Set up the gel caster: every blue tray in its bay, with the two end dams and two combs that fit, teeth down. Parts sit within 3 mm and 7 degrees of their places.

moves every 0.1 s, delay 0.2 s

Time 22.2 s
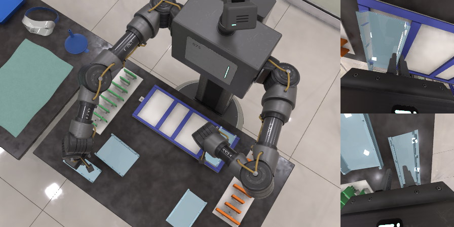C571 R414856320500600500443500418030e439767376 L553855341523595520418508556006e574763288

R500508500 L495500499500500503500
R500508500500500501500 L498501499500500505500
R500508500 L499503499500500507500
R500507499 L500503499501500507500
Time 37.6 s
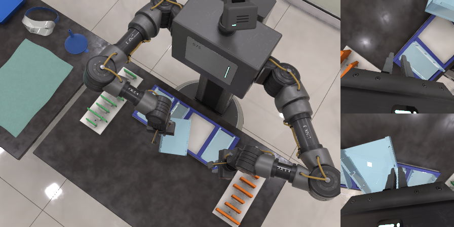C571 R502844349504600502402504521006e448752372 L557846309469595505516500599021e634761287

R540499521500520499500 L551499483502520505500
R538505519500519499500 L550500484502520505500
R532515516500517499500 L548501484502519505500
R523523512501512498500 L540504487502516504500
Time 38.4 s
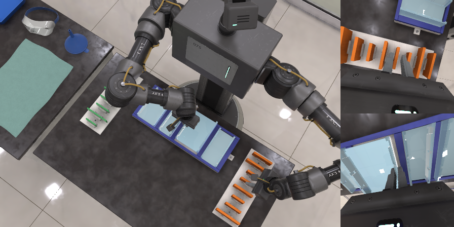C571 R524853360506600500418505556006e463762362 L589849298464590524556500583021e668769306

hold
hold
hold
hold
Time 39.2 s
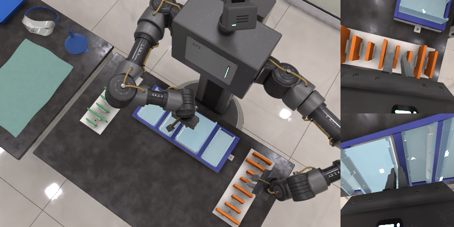C571 R523854360507600500417505556006e462763362 L589849298464590524556500583021e668769306

hold
hold
R500503500
R500505500
R500507500
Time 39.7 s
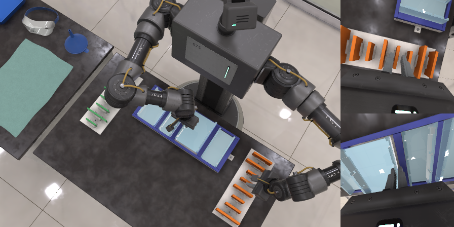C571 R523854360507600500417506556006e462763363 L589849298464590524556500583021e668769306

R499505500
R497503500
R494501500
R495500500500500502500e503496500
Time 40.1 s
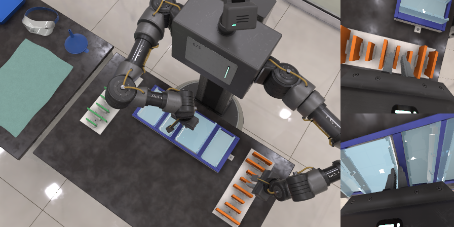C571 R523856360507600500417506556006e462765363 L589849298464590524556500583021e668769306

R498501500499500504500e511494496 Le499496500
R499502499499500506500
R499503499499500505500
R499504500
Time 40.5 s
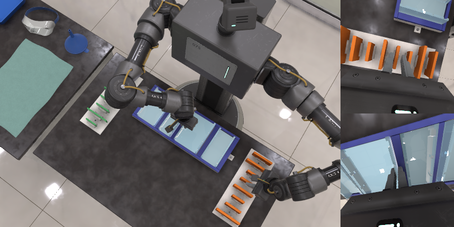C571 R522857360504600500417503556006e464764362 L589849298463590524556500583021e668768306

R500504500500500501500
hold
hold
hold
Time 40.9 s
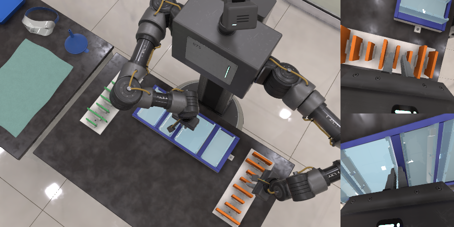C571 R522858360500600500417500556006e467765361 L589849298464590524556500583021e668768306

hold
R500500500
R501500500
hold
R501500500
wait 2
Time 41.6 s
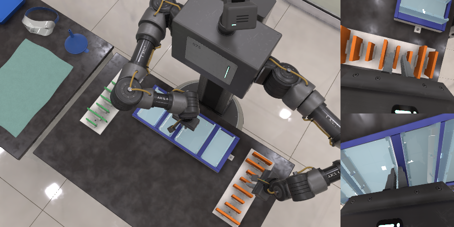C571 R523859360500600500417500556006e467765360 L589849298464590524556500583021e668768306

R500501500500500500514
hold
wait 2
R500495501
R500486501
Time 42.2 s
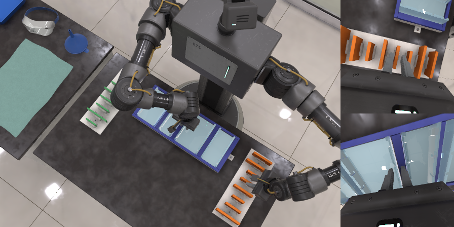C571 R523859360500600500417500556020e467765360 L589849298464590524556500583021e668768306

R496477500499499500500e498473504 L500499501
R490471500499496501500e496458507
R478474500498491502500e487462511
R465484499497486502500e473477515
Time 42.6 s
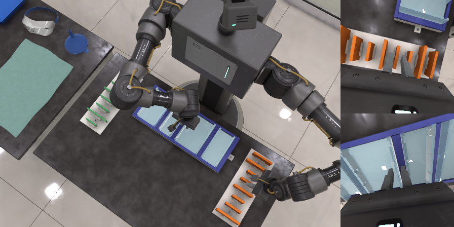C571 R522853360500600499417501555020e467756362 L589849298464590524556500583021e668769306

R455494500496482502500
R451498500495481502500
R453500502495481502500 L499500500
R455500503495481502500
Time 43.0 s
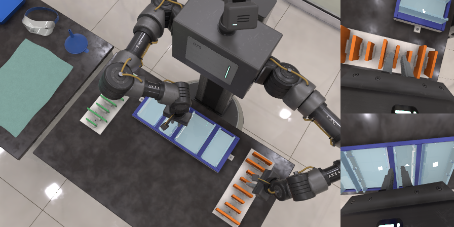C571 R508847360498600494407500537020e454749369 L589849298463590524556500583021e668768306

R456499505494480501500
R457499507494480501500
R458499509494480501500
R460500511495480500500e456505547
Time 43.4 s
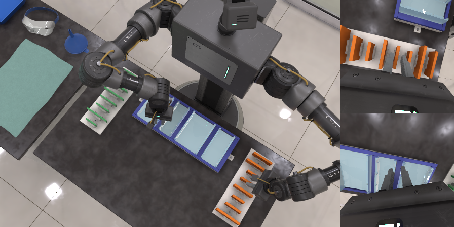C571 R490847361499599486401500511020e435750382 L589849298463590524556500583021e668768306

R462499513495481500500e455511553
R464499515494481500500e458516558
R466499518494480499500
R469500522495480498500
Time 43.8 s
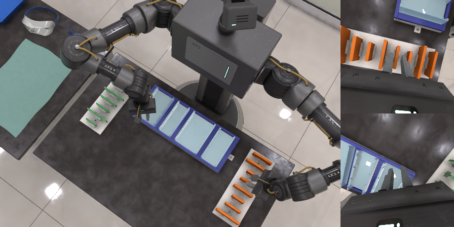C571 R474846366503598479401500484020e417754402 L589849298463590524556500583021e668768306

R471499526495480498500
R474499530494480498500
R477499534494480498500
R481499539495480497500
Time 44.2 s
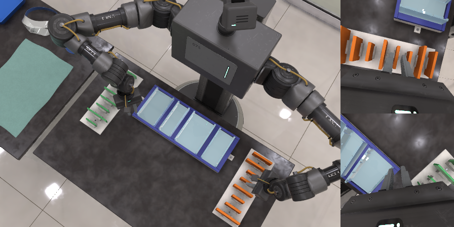C571 R462846375512596474409500458020e405761431 L589849298464590524556500583021e668768306

R482499541496480497500
R483499542496480496500
R484499542496480496500e509506569
R485500541497481496500
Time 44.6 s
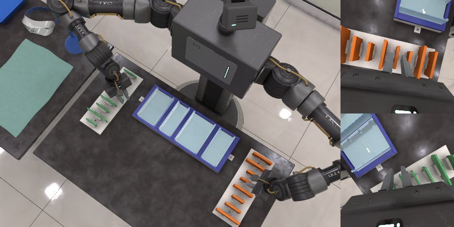C571 R454846390524593472424500435020e404766462 L589849298463590524556500583021e668768306

R487504534497484497500
R491510523499489498500
R495512512500494499500
hold
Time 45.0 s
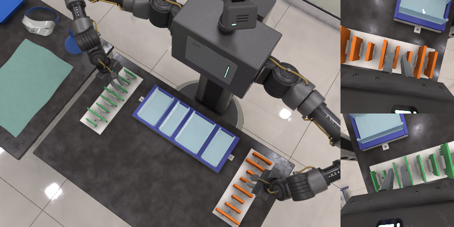C571 R448846405535590474441499419020e408769481 L589849298463590524556500583021e668768306

hold
hold
hold
hold
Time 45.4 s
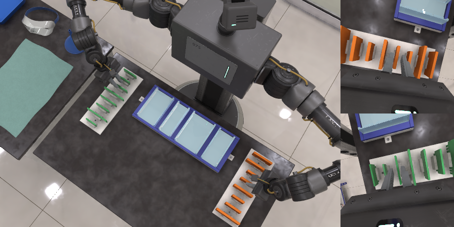C571 R447849407536590476444500417020e408769481 L589849298464590524556500583021e668768306

hold
hold
R500501500e500497500 Le498498499
Re500494499 L500501500e497494498
Re499492498 Le497491497
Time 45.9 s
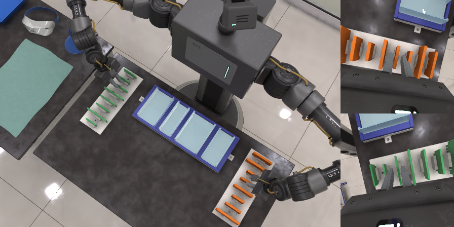C571 R447849407536590476444500417020e408769481 L589849298464590524556500583021e668768306

Re499491497 Le496490497
Re499489497 Le497488497
Re499486496 Le495486496
Re498486496 Le495485496
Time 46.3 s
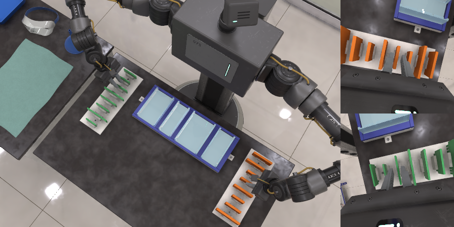C571 R447849407536590476444500417020e408765480 L589849298464590525556500583021e667764304

Re498485494 Le494484495
Re498485494 Le494484495
Re498484493 Le493484495
Re498485493 Le493484495
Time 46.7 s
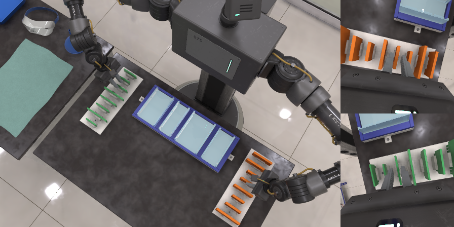C571 R447849407536590476444500417020e407760477 L589849298464590524556500583021e664757303

Re499486493 Le493485495
Re499486493 Le492485495
R500499500e499487493 Le493486495
Re499488493 Le493487495
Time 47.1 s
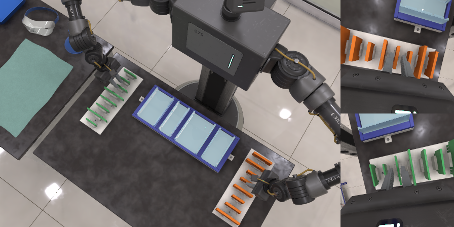C571 R447849407536590476444500417020e406754474 L589849298464590525556500583021e661751300

Re499490494 Le494490496
Re500491496 L500498500e496492497
Le498494499
Re500495498 Le497495498
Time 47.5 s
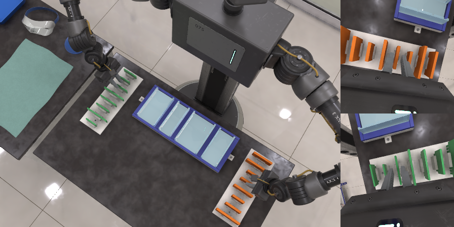C571 R447849407536590476444500417020e406750471 L589849298464590525556500583021e659747299

R500499500
hold
hold
hold
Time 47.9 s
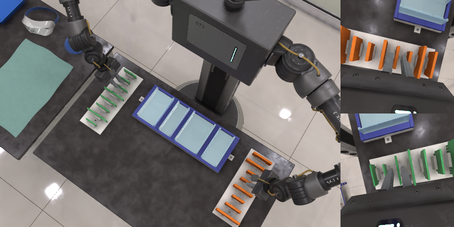C571 R447849407536590476444500417020e406749470 L589849298464590524556500583021e658746298

R501504500500500499510 L501504500500500499510
R501509500 L501509500
R500513500 L500513500
R499513500 L500514500
R500513500499501500500 L500513500
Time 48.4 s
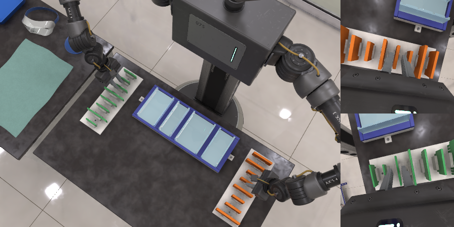C571 R447851407537590476444500417030e406750469 L589852298464590524556500583031e657747298

R501511501 L501512501
R500507501 L501507501
hold
hold
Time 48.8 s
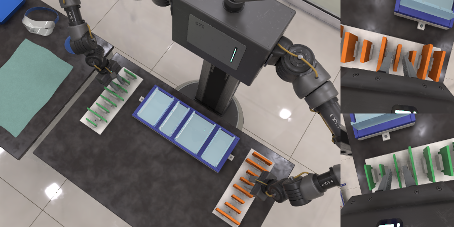C571 R447856407536590475443500417030e406753468 L589857298464590525556500583031e655749297

hold
hold
hold
R500499499
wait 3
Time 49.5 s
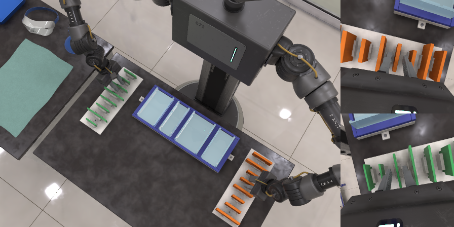C571 R447856406536590475443500418030e406753468 L589857298464590524556500583031e655749297

R500499501500500500470 L501500500500500500470
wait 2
L500499500
R501500500
hold
